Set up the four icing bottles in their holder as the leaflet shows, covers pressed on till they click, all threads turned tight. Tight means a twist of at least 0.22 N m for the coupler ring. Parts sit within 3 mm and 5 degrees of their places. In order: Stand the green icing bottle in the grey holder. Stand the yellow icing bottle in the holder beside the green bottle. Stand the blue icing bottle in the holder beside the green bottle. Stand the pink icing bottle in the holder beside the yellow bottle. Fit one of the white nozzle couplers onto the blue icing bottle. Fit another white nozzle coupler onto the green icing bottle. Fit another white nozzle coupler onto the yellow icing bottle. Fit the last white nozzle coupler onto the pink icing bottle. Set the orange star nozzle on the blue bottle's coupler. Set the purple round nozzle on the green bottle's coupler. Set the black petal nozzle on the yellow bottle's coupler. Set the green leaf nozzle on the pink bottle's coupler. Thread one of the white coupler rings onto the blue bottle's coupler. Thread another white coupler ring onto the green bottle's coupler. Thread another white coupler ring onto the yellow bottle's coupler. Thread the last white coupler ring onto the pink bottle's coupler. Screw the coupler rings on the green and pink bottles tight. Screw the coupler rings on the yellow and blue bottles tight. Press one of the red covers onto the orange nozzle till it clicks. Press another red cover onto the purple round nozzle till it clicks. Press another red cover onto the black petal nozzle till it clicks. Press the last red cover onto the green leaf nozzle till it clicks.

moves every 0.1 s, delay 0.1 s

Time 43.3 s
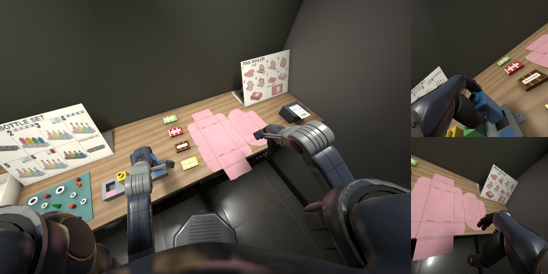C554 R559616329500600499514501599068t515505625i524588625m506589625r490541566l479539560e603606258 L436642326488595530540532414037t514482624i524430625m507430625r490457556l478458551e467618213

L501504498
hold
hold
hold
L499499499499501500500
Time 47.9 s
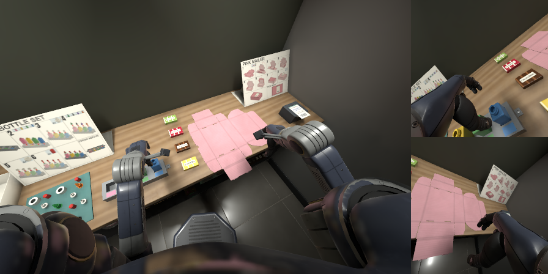C554 R559616329500600499514501599068t515505625i524588625m506589625r490541566l479539560e604606258 L434630327496599510541511409068t515495624i524412626m506412625r490460565l479461559e447629239

L490486499492500497500
L495494499496500498500
hold
L500499499
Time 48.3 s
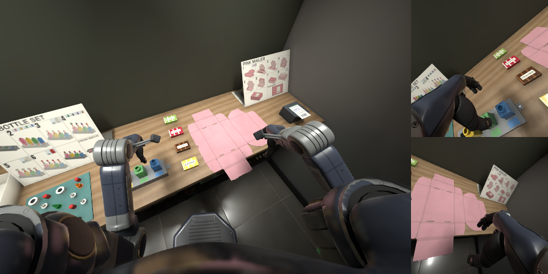C554 R559616329500600499514501599068t515505625i524588625m506589625r490541566l479539560e604606257 L432625326500600500541500409068t515495624i524412626m506412625r490460566l479461559e439629248

hold
L499500500
L496499503501500500500e493499502
L492496507502499500500e487499506
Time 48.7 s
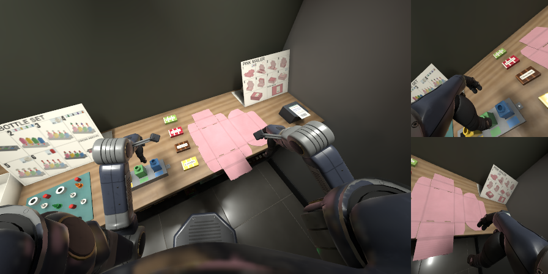C554 R559616329500600499514501599068t515505625i524588625m506589625r490541566l479539560e604606258 L432625327500600500541500409068t515495624i524412626m506412625r490460566l479461559e437629249

L486493512504499500500e482497510
L481491516504499499500e476495511
L473490517504497499500e470492511
L466490515504496500500e464490508
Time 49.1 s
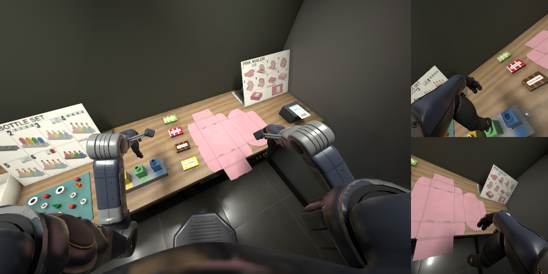C554 R559616329500600499514501599068t515505625i524588625m506589625r490541566l479539560e604606258 L426622332501600504542504409068t515495624i524412626m506412625r490460566l479461559e430628252

L461491512503496501500e459487503
L456493506501495501500e456483497
L453496499499493500500e457480490
L452499493498492500500e460478484
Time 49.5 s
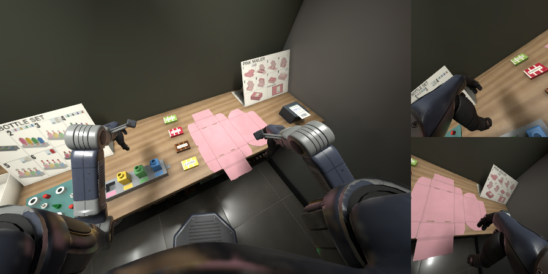C554 R559616329500600499514501599068t515505625i524588625m506589625r490541566l479539560e604606257 L407619338499600507549507413068t515495624i524412626m506412625r490460566l479461559e408620252

L455501488497492500500e465478480
L459502484497493499500e471479479
L466502484497493499500e478482481
L474502486497494500500e484486485
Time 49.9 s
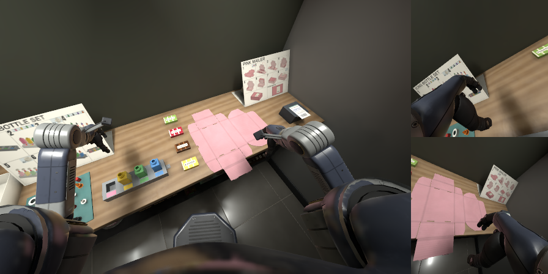C554 R559615329500600499514501599068t515505625i524588625m506589625r490541566l479539560e604606258 L387620333500600502559502419068t515495624i524412626m506412625r490460566l479461559e395611244

L484500490498496500500e491491491
L494500495e496496496
hold
L501499499
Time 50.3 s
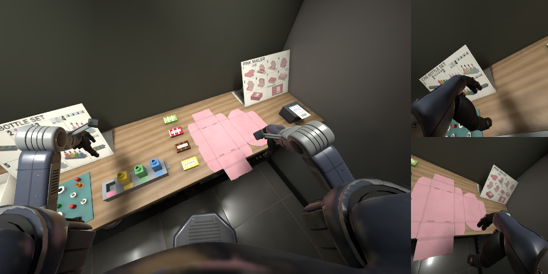C554 R559616329500600499514501599068t515505625i524588625m506589625r490541566l479539560e604606258 L382620329500600500563500422068t515495624i524412626m506412625r490460566l479461559e393608241

hold
hold
hold
B500501500
B498505499
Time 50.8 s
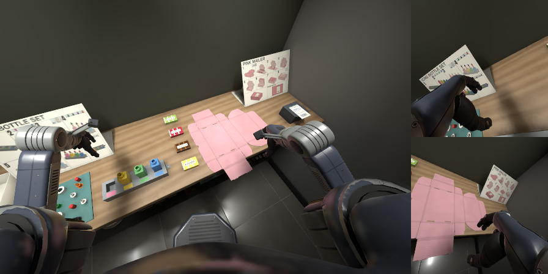C554 R559616329500600499514501599068t515505625i524588625m506589625r490541566l479539560e604606258 L382620329500600500563500422068t515495624i524412626m506412625r490460566l479461559e392608241

B494511496
B490519494
B487526493
B483532491
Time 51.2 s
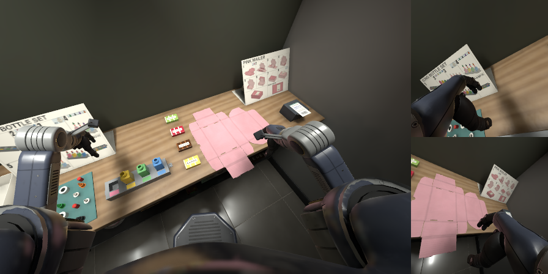C555 R559616329500600499514501599068t515505625i524588625m506589625r490541566l479539560e603606257 L381620329499600500563500422068t515495624i524412626m506412625r490460566l479461559e391608240

B480538489
B478544487
L499500499 B476549486
B474553485
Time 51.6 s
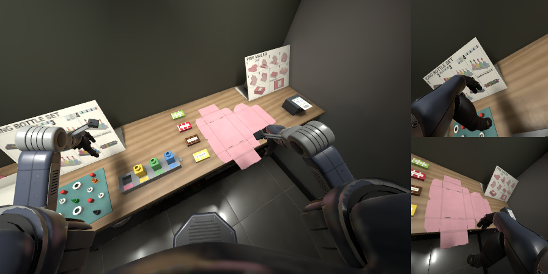C554 R559616329500600499514501599068t515505625i524588625m506589625r490541566l479539560e603606257 L381620329500600500563500422068t515495624i524412626m506412625r490460566l479461559e392608241

B472556484
B470559483
B469561482
B469562482
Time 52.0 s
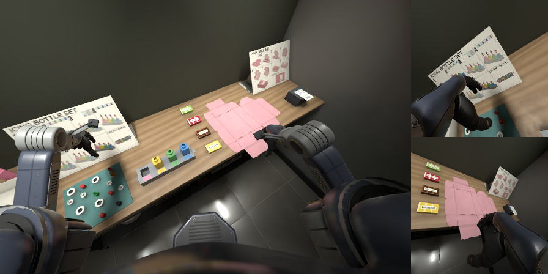C554 R559615329500600499514501599068t515505625i524588625m506589625r490541566l479539560e604606258 L381620329500600500563500422068t515495624i524412626m506412625r490460566l479461559e392608241

B470562482
B470561482
B470560483
B471557484
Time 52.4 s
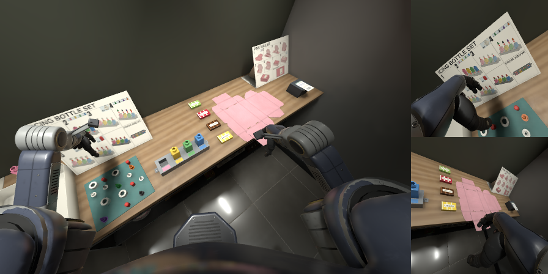C554 R559616329500600499514501599068t515505625i524588625m506589625r490541566l479539560e604606258 L382620330500600500563500422068t515495624i524412626m506412625r490460566l479461559e393608241

B473554484
B475550485
B478545487
B480539489
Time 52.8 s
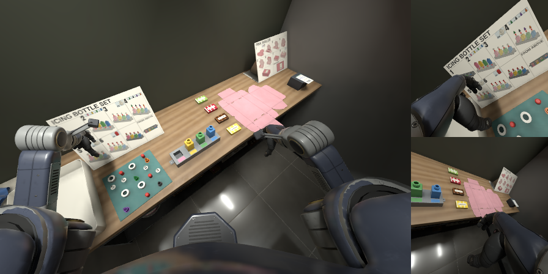C554 R560615329500600499514501599068t515505625i524588625m506589625r490541566l479539560e607606260 L382620330500600500563500422068t515495624i524412626m506412625r490460566l479461559e395608243

B483534490
B486527492
B490520494
B493514496
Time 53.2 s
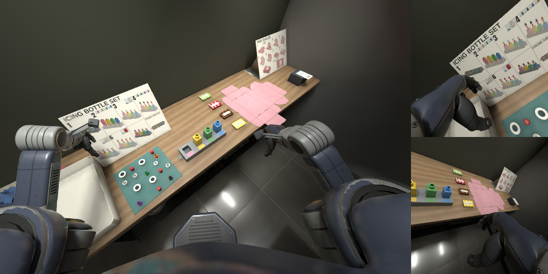C554 R560615329500600499514501599068t515505625i524588625m506589625r490541566l479539560e605606258 L382620330500600500563500422068t515495624i524412626m506412625r490460566l479461559e394608242

B497507498
hold
hold
hold
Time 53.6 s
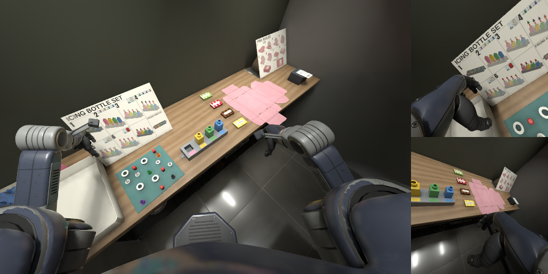C554 R560616329500600499514501599068t515505625i524588625m506589625r490541566l479539560e604606258 L382620330500600500563500422068t515495624i524412626m506412625r490460566l479461559e393608241

hold
hold
L489500495500497500500
L479500493500494500500
